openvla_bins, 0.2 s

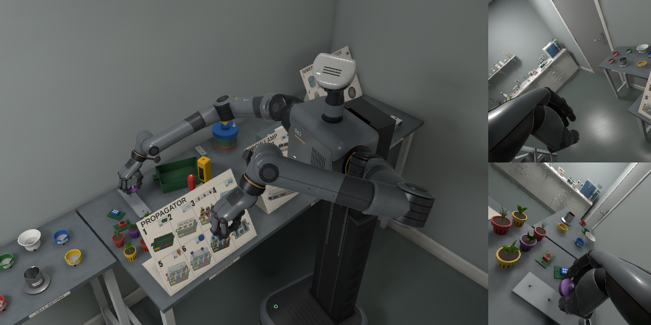R -468 110 1859, 1 77 64, -79 40 -47, 28, tips 17 24 123, 26 69 125, 6 68 124, -13 41 58. L -40 169 1125, 1 77 63, 86 -33 39, 16, tips 17 -31 123, 25 -63 125, 6 -63 124, -13 -41 67. Base. Camera 1366, -1 -77 -64

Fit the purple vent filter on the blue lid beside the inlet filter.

136 110 102 128 146 142 35 128 128 128 128 128 128 128 128 128 128 128 128 128 128 128 128 128 128 41 128 128 128 128 128 128 128 128 128 128 128 128 128 128 128
